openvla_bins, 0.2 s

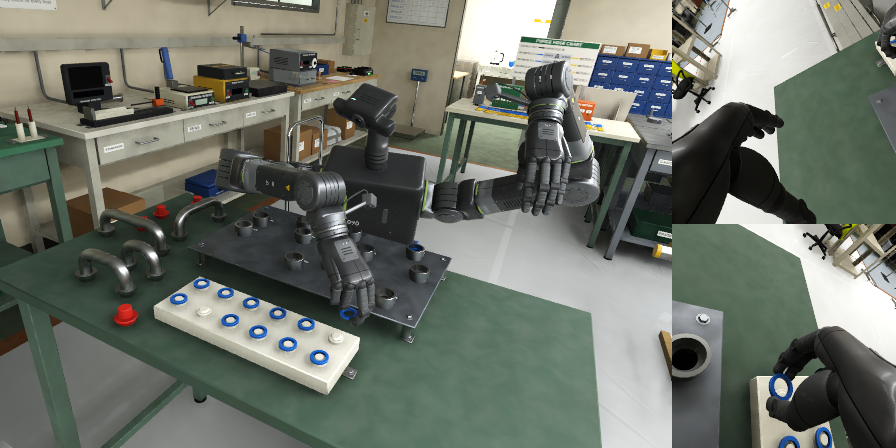R 25 156 797, -9 90 42, 55 39 -73, 26, tips 15 27 124, 24 67 125, 6 68 125, -10 40 60, -21 40 54. L 355 -54 831, -8 90 43, 19 -41 89, 96, tips 15 12 123, 21 -106 124, 4 -106 125, -13 -107 122, -28 -104 102. Base. Camera 1411, 8 -90 -43

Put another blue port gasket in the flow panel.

154 112 148 128 128 128 28 128 128 128 128 128 128 128 128 128 128 129 127 128 128 128 128 128 128 128 128 128 255 128 128 128 128 128 128 128 128 128 128 128 128 128 128 128 128 128 128
